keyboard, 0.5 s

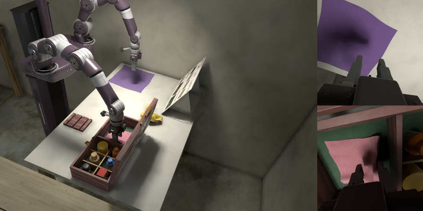R -117 1007 864, 2 100 3, -35 3 -94, 34. L -73 911 1428, 1 100 0, -10 0 -99, 36. Base. Camera 1060, 7 66 75, 99 -11 0

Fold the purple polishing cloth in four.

R> r16 s1 i1
